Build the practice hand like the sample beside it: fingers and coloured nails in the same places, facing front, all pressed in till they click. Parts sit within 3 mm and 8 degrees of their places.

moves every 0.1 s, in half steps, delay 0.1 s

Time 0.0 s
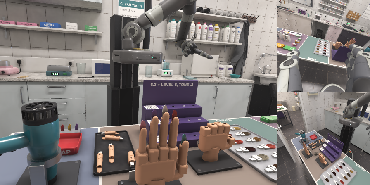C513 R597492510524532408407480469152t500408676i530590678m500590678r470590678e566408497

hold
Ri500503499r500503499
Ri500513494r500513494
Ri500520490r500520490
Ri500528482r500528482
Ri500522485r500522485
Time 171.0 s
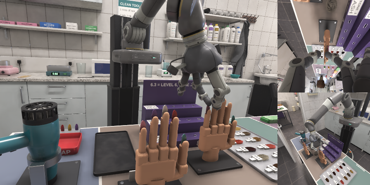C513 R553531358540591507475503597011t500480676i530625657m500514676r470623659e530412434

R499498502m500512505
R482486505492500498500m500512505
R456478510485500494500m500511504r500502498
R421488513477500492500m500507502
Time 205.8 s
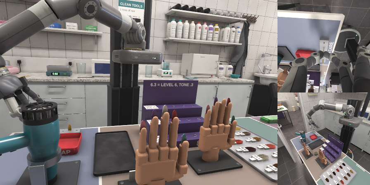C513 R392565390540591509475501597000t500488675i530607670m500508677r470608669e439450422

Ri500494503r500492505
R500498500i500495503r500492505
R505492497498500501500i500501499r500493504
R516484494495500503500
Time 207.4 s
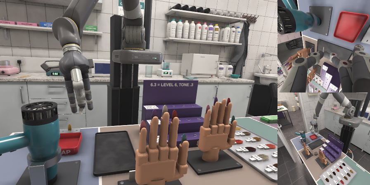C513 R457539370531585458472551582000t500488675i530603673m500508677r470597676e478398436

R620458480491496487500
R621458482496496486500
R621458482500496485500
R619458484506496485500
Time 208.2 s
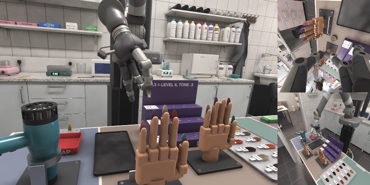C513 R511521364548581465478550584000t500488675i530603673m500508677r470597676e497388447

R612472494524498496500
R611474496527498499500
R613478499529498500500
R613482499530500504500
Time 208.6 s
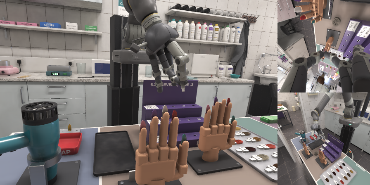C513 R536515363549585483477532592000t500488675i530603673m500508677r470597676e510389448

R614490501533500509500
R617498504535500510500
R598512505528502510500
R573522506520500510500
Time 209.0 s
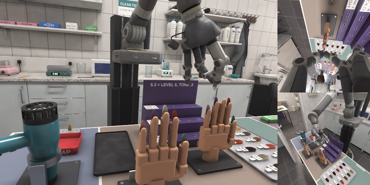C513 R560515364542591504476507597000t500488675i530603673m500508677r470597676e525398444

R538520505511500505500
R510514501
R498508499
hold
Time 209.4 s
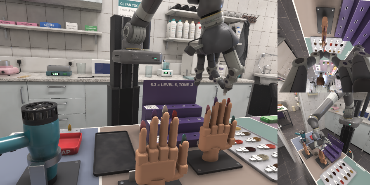C513 R565519365539591508476502597000t500488675i530603673m500508677r470597676e529402442

hold
hold
R499502502498500506500
R501506502499500512500
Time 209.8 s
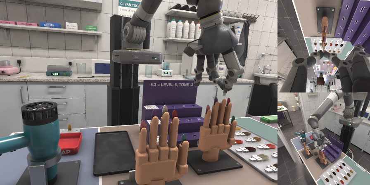C513 R565519365538592508476502597000t500488675i530603673m500508677r470597676e529402443

R507510504496500522500
R512514503491500531500
R512516503491500533500
R510514503492500527500
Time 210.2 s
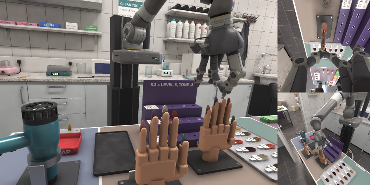C513 R566522366519598504475501597000t500488675i530603673m500508677r470597676e539405448

R504514501495500517500
R500512500497500510500
R502508501
R504504501
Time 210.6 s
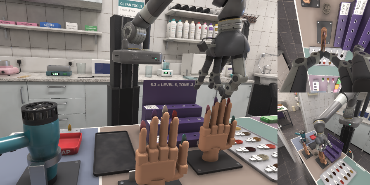C513 R567524366511599501475502597000t500488675i530603673m500508677r470597676e544407450

R506502502
R506502502
R504502501502500494500
R502502501503500488500
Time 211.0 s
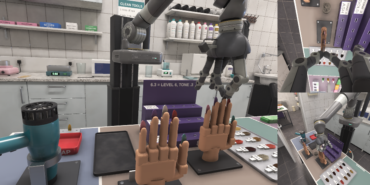C513 R568525366512599502475502597000t500488675i530603673m500508677r470597676e544407449

R492502498506500479500
R488502497508500471500
R487502496508500471500
R488502497506500473500
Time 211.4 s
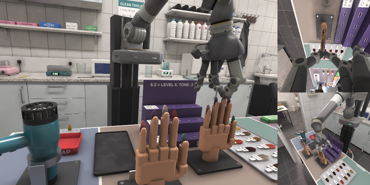C513 R566525366530595506476501597000t500488675i530603673m500508677r470597676e535405443

R492502498504500478500
R494502498504500487500
R496502499
R498502499
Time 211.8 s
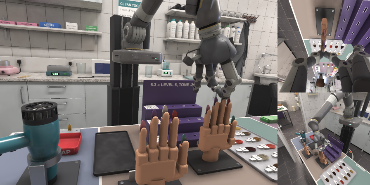C513 R565525365540591509476501597000t500488675i530603673m500508677r470597676e529405440

hold
hold
hold
hold
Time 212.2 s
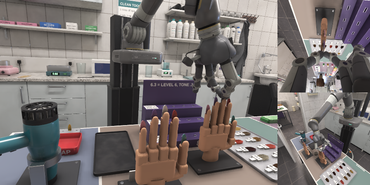C513 R565526365540591509476501597000t500488675i530603673m500508677r470597676e529405440

Rt500508496i500502499m500485493
Rt500501500i500501500m500499500
Rt500498500m500501500
Rt500497500m500503500
Rt500496499i500499501m500503499
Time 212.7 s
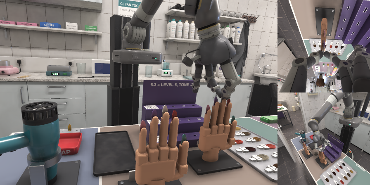C513 R565526365540591509476501597001t500486675i530604673m500510678r470597676e529405440

Rt500494500i500506496m500508500r500508496
Rt500494500i500513491r500516491
Rt500496501i500511492r500516490
Ri500511492r500512491
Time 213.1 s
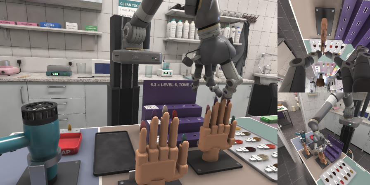C513 R565526365540591509476501597013t500480675i530613667m500517678r470611668e529405440

Ri500510492r500506495
R500498500i500509492r500507495
R500494500
R500486500i500503497r500507495
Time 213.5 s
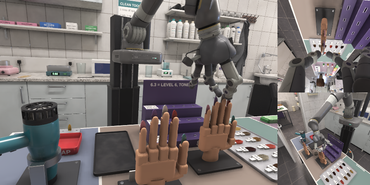C513 R565525365540591509476501597015t500480676i530621661m500518678r470615666e529405440

R501478498i500503497r500505496
R502478492i500503497r500505496
R505486481i500503497r500506494
R506500479i500503497
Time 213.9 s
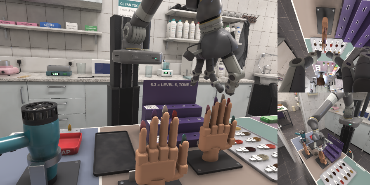C513 R565521363540591509476501597015t500480676i530619662m500518678r470621661e529405440

R504510487i500506495r500504496
R501516496
R500514500r500505496
R500514500
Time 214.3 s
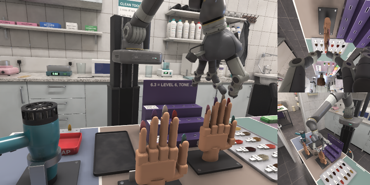C513 R566523362540591509476501597015t500480676i530623658m500518677r470621661e529407438

R501516498r500505496
R499516498m500501502r500502498
hold
Rr500501499
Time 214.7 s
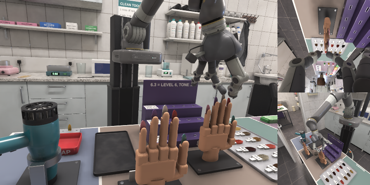C513 R566523362540591509476501597014t500480676i530624657m500517677r470623658e529407438

hold
Rm500501503r500503497
R501508498m500502503
R501494498
R500482500
R500470500
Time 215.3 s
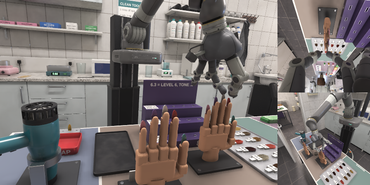C513 R566522361540591509476501597016t500480676i530624657m500519679r470622659e529406439

R499470502m500499499
hold
hold
R501500498
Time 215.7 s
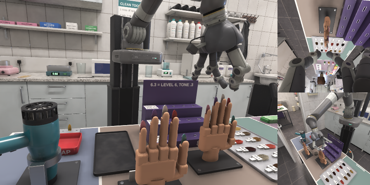C513 R566517362540591509476501597015t500480676i530624657m500518679r470622659e529404440

hold
R496498501497500497500t500492500m500508499
R493496504493500494500t500484500m500516499
R482482514486502490500t500476500m500523500
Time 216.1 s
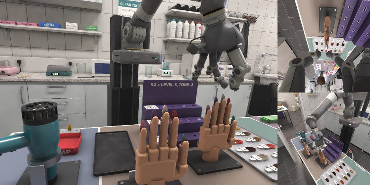C513 R565517362541591507476503597021t500477676i530624657m500521678r470622659e528403441

R464468525480504484500t500472500m500527500
R447450535474508480500t500471500m500528500
R437438540470510481500t500478500m500521500
R438440543468510487500
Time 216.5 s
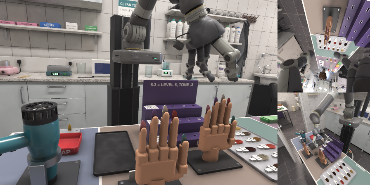C513 R557509367552585490482523596081t500447676i530624657m500552678r470622659e515387454

R447450541469510493500
R460466532474510497500
R476484518484506499500
R490496506491500502500
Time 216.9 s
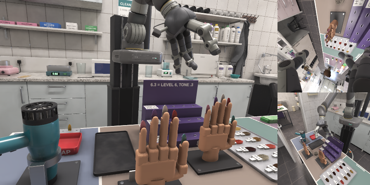C513 R546498375555577468490544589098t500438676i530624657m500560678r470622659e504377469

hold
R500502500500500500500
hold
R500500500
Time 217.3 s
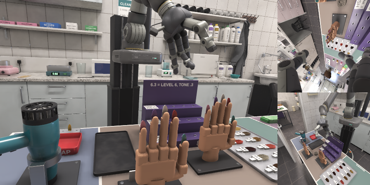C513 R545499375554577466490547588098t500438676i530624657m500560678r470622659e504377469

hold
hold
hold
hold
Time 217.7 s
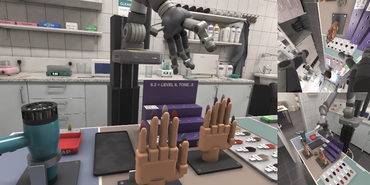C513 R546499375554577466490546588099t500438676i530624657m500560678r470622659e504377469

hold
hold
hold
hold
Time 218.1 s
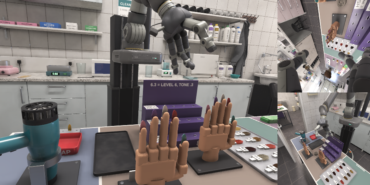C513 R546498375554577466490546588099t500438676i530624657m500560678r470622659e504377469

hold
hold
hold
hold
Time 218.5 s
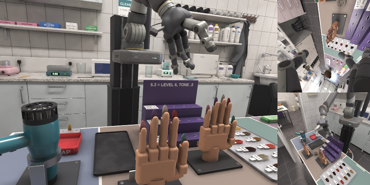C513 R546498375554577466490546588099t500438676i530624657m500560678r470622659e504377469

done
